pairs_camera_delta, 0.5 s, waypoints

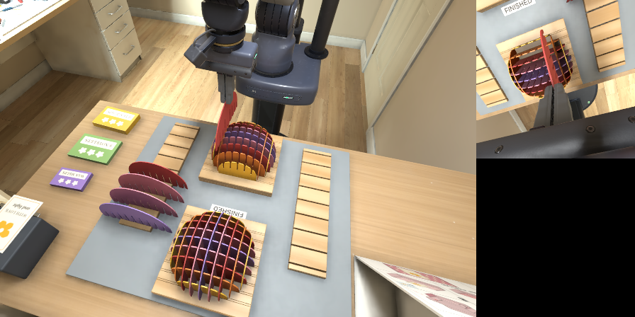R -25 -135 555, -2 61 79, -96 -24 16, 1. Base. Camera 1441, 2 -60 -80

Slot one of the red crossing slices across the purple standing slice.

position x=+8 y=+2 z=+6 rotation rx=+0.1 ry=-1.5 rz=-2.0 grip=-1 | base forward=+0 left=+0 turn_left=+0.0
